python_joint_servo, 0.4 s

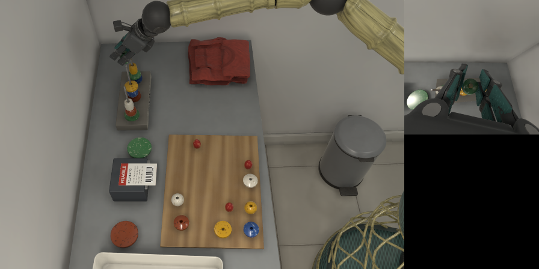R joints 117 24 49 54 -74 -49 34, 1119 -290 257, 61 -6 -79, -10 -100 0, 29. Torso joints 584. Base. Camera 688 596 1234, 10 -54 -84, -98 -18 -1
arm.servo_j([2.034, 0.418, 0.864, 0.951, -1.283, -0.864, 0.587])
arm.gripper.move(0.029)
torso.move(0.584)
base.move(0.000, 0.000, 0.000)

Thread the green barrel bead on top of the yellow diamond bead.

arm.servo_j([2.015, 0.426, 0.881, 0.962, -1.317, -0.857, 0.607])
arm.gripper.move(0.024)
